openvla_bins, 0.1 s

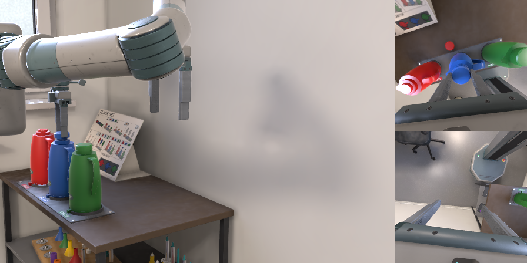R -74 -51 1224, -2 98 18, -58 -16 80, 128. L -526 5 1870, -2 98 19, 50 17 -85, 56. Base. Camera 626, 2 -98 -19

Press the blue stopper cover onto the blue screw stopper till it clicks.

128 128 128 128 128 128 255 128 131 129 128 128 128 93 128 128 128
